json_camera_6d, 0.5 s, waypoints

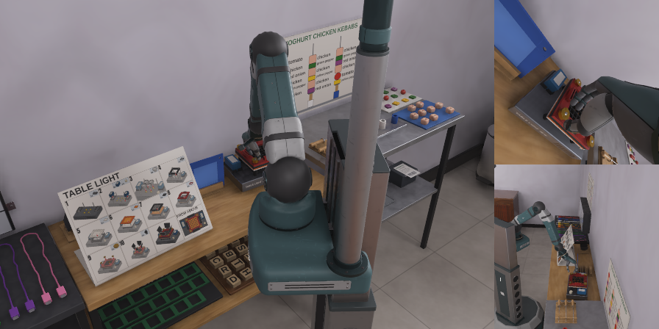R 30 -39 1708, 26 72 65, -45 -51 74, 31, tips 15 24 124, 24 70 125, 6 70 125. Base. Camera 1033, -3 -84 -54
{"arm": {"position": [0.030, -0.039, 1.708], "rotation": [-0.858, 0.477, -0.190, -0.445, -0.507, 0.738], "gripper": 0.031, "thumb": [0.015, 0.024, 0.124], "index": [0.024, 0.070, 0.125], "middle": [0.006, 0.070, 0.125]}, "base": [0.000, 0.000, 0.000]}

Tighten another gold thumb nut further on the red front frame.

{"arm": {"position": [0.028, -0.030, 1.714], "rotation": [-0.857, 0.477, -0.193, -0.447, -0.504, 0.739], "gripper": 0.032, "thumb": [0.015, 0.024, 0.124], "index": [0.024, 0.070, 0.125], "middle": [0.006, 0.070, 0.125]}, "base": [0.000, 0.000, 0.001]}
